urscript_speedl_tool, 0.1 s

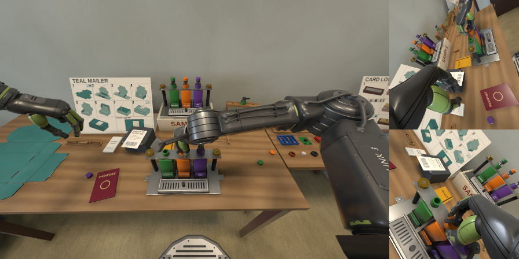R -42 387 299, 0 100 0, -45 0 89, 24, tips 15 26 124, 25 65 126, 6 65 125, -10 41 58, -21 40 53. L -396 292 294, 0 100 0, -88 1 -47, 14, tips 15 -32 124, 23 -61 126, 7 -61 125, -10 -40 66, -21 -39 59. Base. Head 0 43. Camera 529, 0 68 73, 100 0 0

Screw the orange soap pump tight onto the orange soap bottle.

speedl(in_tool([0.000, 0.000, 0.000, -0.01, 0.03, 1.97]), a=5) # right
rq_move(232) # right
set_thumb([0.000, 0.000, 0.000]) # right
set_index([0.000, 0.000, 0.000]) # right
set_middle([0.000, 0.000, 0.000]) # right
set_ring([0.000, 0.000, 0.000]) # right
set_little([0.000, 0.000, 0.000]) # right
speedl(in_tool([0.000, 0.000, 0.000, 0.00, 0.00, 0.00]), a=5) # left
rq_move(218) # left
set_thumb([0.000, 0.000, 0.000]) # left
set_index([0.000, 0.000, 0.000]) # left
set_middle([0.000, 0.000, 0.000]) # left
set_ring([0.000, 0.000, 0.000]) # left
set_little([0.000, 0.000, 0.000]) # left
set_base([0.000, 0.000, 0.00])
set_head([0.00, 0.00])
